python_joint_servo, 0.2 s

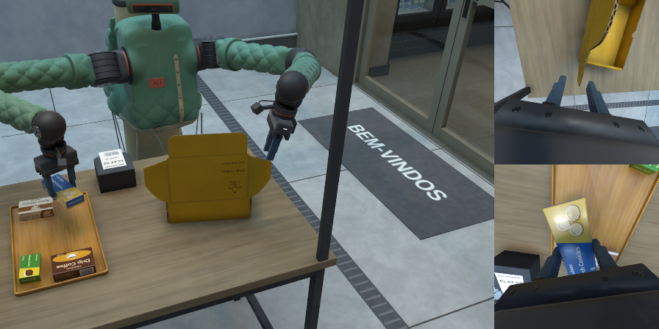R joints 124 69 -119 101 102 -91 11, 734 -526 124, 0 0 -100, 32 -95 0, 57. L joints 103 17 -85 55 109 -98 -67, 978 32 249, -7 -25 -96, -95 33 -2, 40. Torso joints 458. Base. Camera 2113 -613 1036, -75 38 -54, 44 90 2
right.servo_j([2.168, 1.196, -2.071, 1.756, 1.777, -1.583, 0.186])
right.gripper.move(0.057)
left.servo_j([1.798, 0.297, -1.476, 0.960, 1.903, -1.703, -1.175])
left.gripper.move(0.040)
torso.move(0.458)
base.move(0.000, 0.000, 0.000)

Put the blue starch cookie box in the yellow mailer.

right.servo_j([2.197, 1.219, -2.050, 1.899, 1.794, -1.603, 0.083])
right.gripper.move(0.054)
left.servo_j([1.797, 0.296, -1.477, 0.957, 1.902, -1.703, -1.177])
